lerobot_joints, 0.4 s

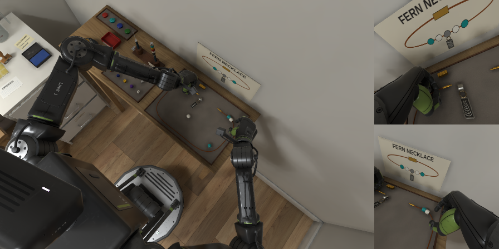R joints 46 45 -47 106 44 -59 55, 563 -156 959, 14 38 -91, 99 0 14, 14, tips 15 26 124, 15 67 125, 6 43 75, -10 40 66, -22 39 60. L joints 96 27 -119 88 57 -48 94, 595 97 904, 0 -18 -98, -99 -14 3, 0, tips 18 -39 105, 19 -51 107, 7 -43 69, -10 -40 61, -21 -40 55. Torso joints 442. Base. Camera 244 -186 1795, 23 20 -95, 65 -76 -1
{"right_j1.pos": 46.2, "right_j2.pos": 45.0, "right_j3.pos": -46.5, "right_j4.pos": 105.8, "right_j5.pos": 43.5, "right_j6.pos": -59.2, "right_j7.pos": 54.6, "right_grip.pos": 15, "right_thumb_x.pos": 15.1, "right_thumb_y.pos": 25.7, "right_thumb_z.pos": 124.2, "right_index_x.pos": 15.4, "right_index_y.pos": 66.9, "right_index_z.pos": 125.1, "right_middle_x.pos": 6.1, "right_middle_y.pos": 43.4, "right_middle_z.pos": 74.6, "right_ring_x.pos": -10.0, "right_ring_y.pos": 40.0, "right_ring_z.pos": 66.3, "right_little_x.pos": -21.5, "right_little_y.pos": 38.8, "right_little_z.pos": 59.9, "left_j1.pos": 96.1, "left_j2.pos": 26.9, "left_j3.pos": -118.8, "left_j4.pos": 88.1, "left_j5.pos": 56.7, "left_j6.pos": -47.6, "left_j7.pos": 93.6, "left_grip.pos": 0, "left_thumb_x.pos": 17.7, "left_thumb_y.pos": -38.6, "left_thumb_z.pos": 105.3, "left_index_x.pos": 19.3, "left_index_y.pos": -50.9, "left_index_z.pos": 106.9, "left_middle_x.pos": 6.5, "left_middle_y.pos": -43.4, "left_middle_z.pos": 68.8, "left_ring_x.pos": -9.7, "left_ring_y.pos": -40.2, "left_ring_z.pos": 60.6, "left_little_x.pos": -20.5, "left_little_y.pos": -39.7, "left_little_z.pos": 54.6, "t1.pos": 442.1, "forward.pos": 0.0, "left.pos": 0.0, "turn_left.pos": 0.0}

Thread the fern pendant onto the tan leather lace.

{"right_j1.pos": 46.8, "right_j2.pos": 45.1, "right_j3.pos": -46.4, "right_j4.pos": 106.0, "right_j5.pos": 44.0, "right_j6.pos": -59.9, "right_j7.pos": 54.6, "right_grip.pos": 15, "right_thumb_x.pos": 15.0, "right_thumb_y.pos": 26.2, "right_thumb_z.pos": 124.3, "right_index_x.pos": 15.2, "right_index_y.pos": 67.4, "right_index_z.pos": 125.2, "right_middle_x.pos": 6.1, "right_middle_y.pos": 43.8, "right_middle_z.pos": 74.4, "right_ring_x.pos": -10.0, "right_ring_y.pos": 40.0, "right_ring_z.pos": 66.6, "right_little_x.pos": -21.3, "right_little_y.pos": 38.9, "right_little_z.pos": 60.2, "left_j1.pos": 96.2, "left_j2.pos": 31.9, "left_j3.pos": -119.0, "left_j4.pos": 85.7, "left_j5.pos": 72.3, "left_j6.pos": -31.6, "left_j7.pos": 73.2, "left_grip.pos": 0, "left_thumb_x.pos": 17.7, "left_thumb_y.pos": -40.6, "left_thumb_z.pos": 104.4, "left_index_x.pos": 19.3, "left_index_y.pos": -47.9, "left_index_z.pos": 105.9, "left_middle_x.pos": 6.6, "left_middle_y.pos": -44.4, "left_middle_z.pos": 64.9, "left_ring_x.pos": -9.7, "left_ring_y.pos": -41.2, "left_ring_z.pos": 57.6, "left_little_x.pos": -20.7, "left_little_y.pos": -40.6, "left_little_z.pos": 52.1, "t1.pos": 436.7, "forward.pos": 0.0, "left.pos": 0.0, "turn_left.pos": 0.0}
